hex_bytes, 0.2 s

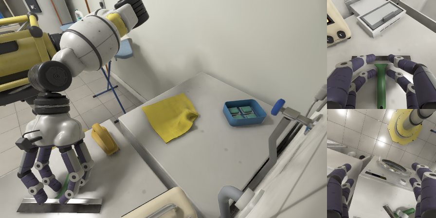R -719 432 275, 0 100 0, 48 0 88, 202, tips 30 -117 235, 29 116 235, -29 116 235, -29 -116 235. L -333 505 185, -3 80 -60, -100 0 4, 39, tips 29 33 235, 29 -33 234, -29 -31 233, -29 31 234. Camera 1396, -3 69 72, 100 4 0

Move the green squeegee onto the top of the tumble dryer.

800800800800800800000800800800800800800800800800800800800800800800800800800CC88008008008008008008007ED809800814807
